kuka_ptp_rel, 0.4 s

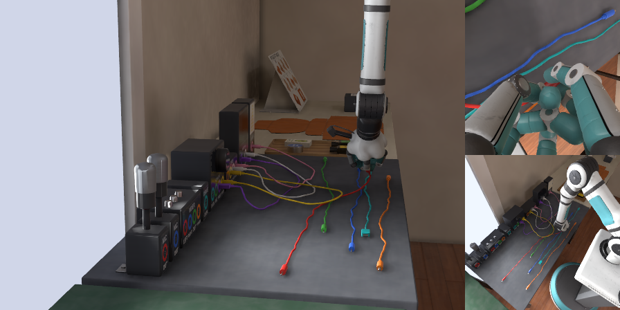R joints 12 53 126 76 -37 71, 416 -225 56, 4 -60 -80, -94 -30 18, 19, tips 0 13 127, 13 -2 146, 8 20 151, 15 -9 105, 22 8 81. Torso joints 813. Base. Camera 407 1730 519, 18 -96 -21, -98 -19 0

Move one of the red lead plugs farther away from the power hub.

PTP_REL {A1 -11.62, A2 -3.45, A3 8.81, A4 3.02, A5 2.17, A6 8.72}
GRIP(26.8)
